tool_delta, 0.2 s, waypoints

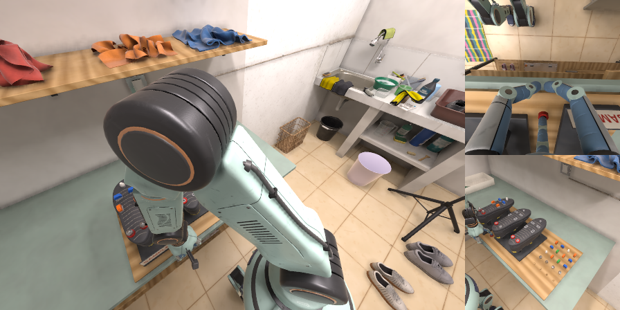R -170 686 136, -1 100 1, -99 0 -16, 53, tips 0 -11 147, 10 6 147, -70 41 146. Base. Camera 714, 0 75 67, 100 0 0

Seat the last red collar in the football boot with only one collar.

R515488501501501500484t500501500i500500500m507496503 B500500500
